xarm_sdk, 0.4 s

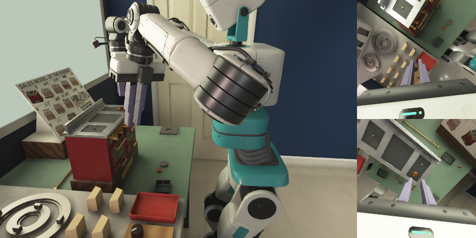R 516 -43 324, 2 0 -100, 47 -88 1, 28. L 362 303 346, 20 -3 -98, -71 -69 -12, 14. Base. Camera 169 871 592, 11 -92 -38, -99 -12 -1
right.set_servo_cartesian([516.2, -42.5, 324.2, 179.1, -1.1, 28.0])
right.set_gripper_position(184)
left.set_servo_cartesian([362.2, 303.3, 345.6, -172.8, -8.9, -47.1])
left.set_gripper_position(93)
base.move(0.0, 0.0, 0.0)

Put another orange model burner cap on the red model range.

right.set_servo_cartesian([467.3, -132.8, 352.9, 178.5, -4.3, 18.7])
left.set_servo_cartesian([354.9, 226.7, 270.1, -175.4, -10.3, -50.9])
left.set_gripper_position(279)
base.move(-0.1, 0.0, 0.0)
